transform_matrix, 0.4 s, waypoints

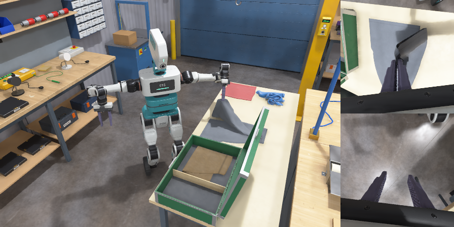R 357 -477 218, 14 -2 -99, 20 98 0, 56. L 316 461 236, 32 -13 -94, -87 36 -34, 4. Base. Camera 1920 -334 1319, -80 18 -57, 24 97 -4
right matrix: -0.971 0.199 0.136 0.357 0.197 0.980 -0.024 -0.477 -0.138 0.004 -0.990 0.218; gripper: 0.056
left matrix: -0.377 -0.870 0.318 0.316 -0.926 0.355 -0.126 0.461 -0.004 -0.342 -0.940 0.236; gripper: 0.004
base: 0.000 0.000 0.000

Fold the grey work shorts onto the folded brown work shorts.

right matrix: -0.971 0.195 0.136 0.360 0.194 0.981 -0.023 -0.475 -0.138 0.004 -0.990 0.219
left matrix: -0.340 -0.884 0.322 0.297 -0.941 0.319 -0.117 0.473 0.000 -0.343 -0.939 0.236; gripper: 0.006
base: 0.000 0.000 -0.035
